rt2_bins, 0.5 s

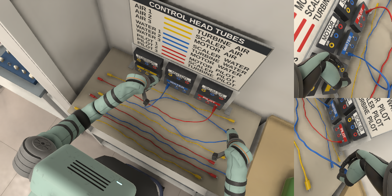R 457 -316 124, 6 -21 -97, 93 37 -2, 0, tips 14 32 90, 16 44 92, 6 38 53. L 528 96 118, 6 14 -99, -93 37 0, 8, tips 15 -25 90, 15 -54 92, 5 -37 62. Base. Camera 99 -122 1130, 34 19 -92, 47 -88 -1

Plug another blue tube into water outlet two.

0 142 214 132 136 132 202 254 129 131 126 129 126 126 128 128 128 128 128 128 128 128 128 230 128 128 128 128 128 128 128 128 128 128 128 128
